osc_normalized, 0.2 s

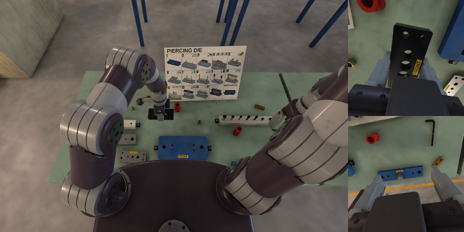R 306 -449 1099, 0 0 -100, 0 -100 0, 94. L 444 59 953, 0 0 -100, -100 3 0, 56. Base. Head -1 61. Camera 8 -3 1718, 48 0 -88, -1 -100 0

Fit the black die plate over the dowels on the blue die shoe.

[0.003, 0.000, -0.001, 0.000, 0.000, 0.000, -1.00, -0.252, -0.175, 0.045, 0.006, -0.010, 0.018, 0.03, 0.000, 0.000, 0.000, 0.000, 0.000]
